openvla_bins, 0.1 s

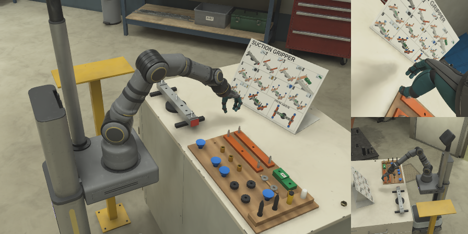R 232 -31 1584, -1 82 57, 90 -24 36, 33, tips 13 19 104, 20 63 105, 5 64 105. Base. Camera 1885, 1 -82 -57

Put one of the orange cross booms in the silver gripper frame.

132 139 112 128 128 128 126 128 128 128 128 128 128 128 128 128 128 128 128
